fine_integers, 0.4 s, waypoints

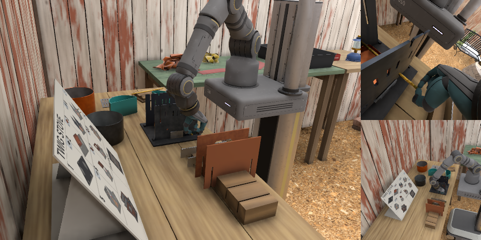R 341 170 37, 19 -19 -96, -98 -1 -20, 0, tips 15 29 90, 16 43 91, 5 37 53. Base. Camera 717 997 497, -34 -85 -41, -93 36 3
34123,17029,3667,-21893,22027,-4245,0,1469,2927,9043,1598,4344,9147,542,3738,5349,0,0,0

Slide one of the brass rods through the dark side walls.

34215,16925,3922,-21397,22255,-3646,0,1564,3727,8631,1791,3659,8735,542,3740,5339,-13,11,5
